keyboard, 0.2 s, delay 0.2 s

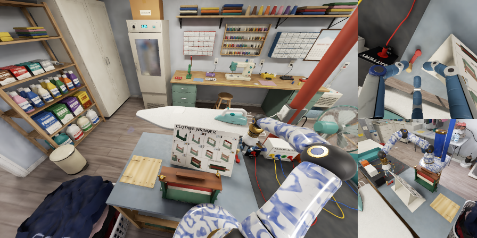R 435 659 483, 2 100 0, -99 2 15, 35, tips 0 -29 146, 20 11 145, -20 12 145. Base. Camera 1625, 0 63 78, 100 0 0

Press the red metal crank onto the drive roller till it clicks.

> f19 q8 z9
